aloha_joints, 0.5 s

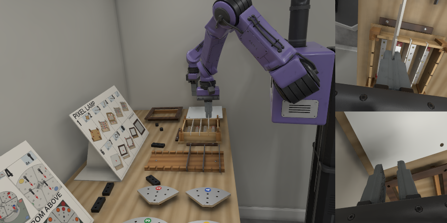R joints 143 19 0 94 -5 -58 18, 531 -340 131, 0 0 -100, 0 100 0, 23. L joints 144 3 44 115 -23 -55 -1, 381 15 135, 0 1 -100, 99 17 0, 2. Torso joints 777. Base. Camera 169 1060 531, 34 -88 -33, -94 -33 -8
[2.518, 0.054, 0.777, 1.999, -0.401, -0.958, -0.009, 0.02, 2.503, 0.334, 0.007, 1.644, -0.090, -1.006, 0.306, 0.25, 0.777, 0.000, 0.000, 0.000]

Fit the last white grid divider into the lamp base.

[2.359, -0.163, 0.806, 1.760, -0.390, -0.937, 0.033, 0.00, 2.503, 0.333, 0.008, 1.645, -0.090, -1.006, 0.307, 0.25, 0.778, 0.000, 0.000, 0.000]
